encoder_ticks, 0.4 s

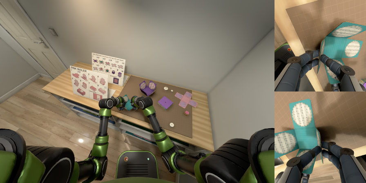R joints -26 2 112 17 -63 160, 510 29 80, 16 16 -97, -69 -69 -23, 0, tips 0 -6 145, 12 8 146, -12 8 147. L joints -3 -4 118 33 -72 142, 509 124 77, 17 -15 -97, 72 -66 23, 0, tips 0 8 145, 12 -7 146, -12 -8 146. Torso joints 628. Base. Head 0 52. Camera 108 0 807, 62 0 -79, 0 -100 0
1756,2075,3319,2242,1326,3873,0,0,-6,145,12,8,146,-12,8,147,2017,2003,3393,2419,1232,3664,0,0,8,145,12,-7,146,-12,-8,146,628,0,0,2048,2047,2636

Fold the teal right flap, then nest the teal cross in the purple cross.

1756,2075,3319,2241,1326,3874,1,0,5,141,12,0,143,-12,-2,143,2019,2004,3408,2417,1218,3671,8,0,14,145,12,-13,147,-12,-13,146,628,0,0,2048,2047,2636
